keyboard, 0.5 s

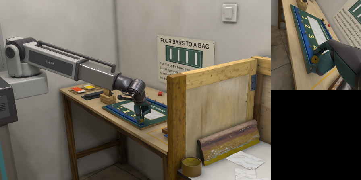R -2 605 1453, 0 100 -1, 21 1 98, 41, tips 15 20 122, 24 75 123, 6 75 123, -9 31 78, -18 32 70. Base. Camera 645, -1 29 96, 100 4 0

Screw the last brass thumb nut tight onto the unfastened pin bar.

> q50
